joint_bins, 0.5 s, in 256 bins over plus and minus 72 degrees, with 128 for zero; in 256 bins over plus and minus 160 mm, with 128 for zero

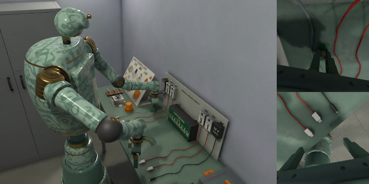R joints 75 31 -117 97 -131 68 -122, 382 -154 897, 0 0 -100, 0 -100 0, 110. L joints 32 9 26 47 23 -94 15, 459 421 817, 0 0 -100, 22 -97 0, 15. Torso joints 483. Base. Camera 450 -973 1780, -7 86 -50, 100 9 1

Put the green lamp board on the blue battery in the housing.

128 128 128 128 128 128 128 255 115 120 134 169 142 94 111 28 128 128 128 128
